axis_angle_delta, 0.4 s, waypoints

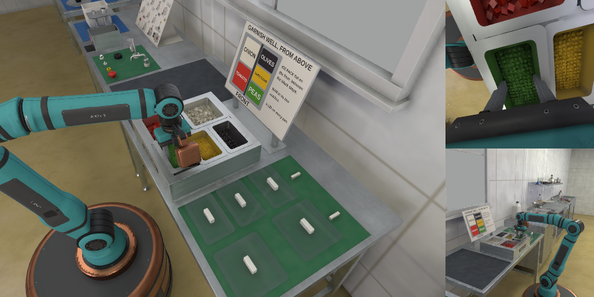R 428 30 119, 0 0 -100, 95 30 0, 55. Base. Camera 430 -716 887, 15 68 -72, 98 -22 0

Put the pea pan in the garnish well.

position: 0.0 0.0 -2.5; rotation: -0.84 -0.52 0.14 0.4; gripper: 5.8
base: 0.0 0.0 0.0
